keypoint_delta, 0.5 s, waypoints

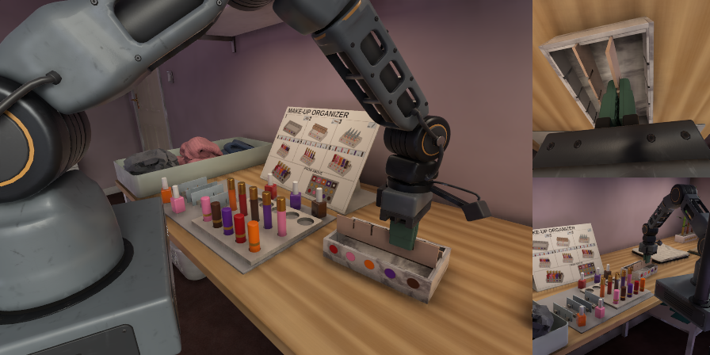R 234 281 430, 0 100 -1, -71 0 -71, 2. Base. Camera 358, -2 33 94, 100 5 0

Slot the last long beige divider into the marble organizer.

R500506500497500497503500503 B500500500
